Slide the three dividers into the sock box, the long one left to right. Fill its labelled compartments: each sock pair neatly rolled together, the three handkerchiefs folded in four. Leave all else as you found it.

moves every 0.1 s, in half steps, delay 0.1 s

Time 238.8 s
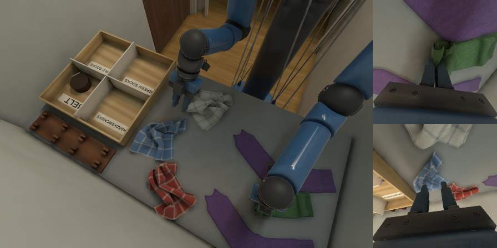C568 R487644328477591466583500444030e542628405 L557671252516598493591482463010e600613316

L475482511507490520500
L472484512507488520500
L470484512509486521500
L468484516508488523500
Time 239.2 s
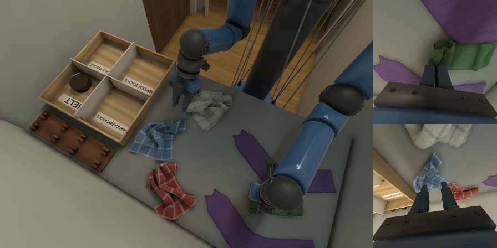C568 R487644328477591466583500444030e542628405 L551667254502600499595498470010e602613315

L470488515506488522500
L481492510504492514500
hold
hold
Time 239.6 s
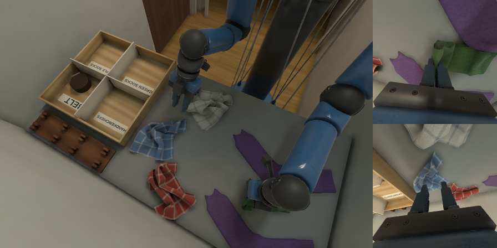C568 R487644328477591466583500444030e542628405 L546664256490599502597510477010e603614316

hold
L508496498502498508500
L515492497503498518500
L521492496506498522500
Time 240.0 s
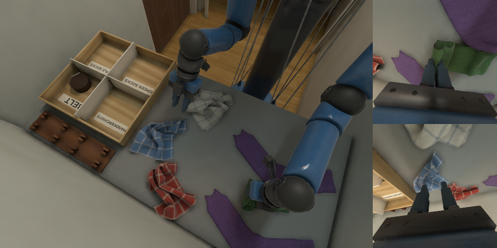C568 R487644328477591466583500444030e542628405 L548664256484599503596517478010e606616317

L523494497506496522500
L523496497506496522500
L521498496504498521500
L523498497504498521500
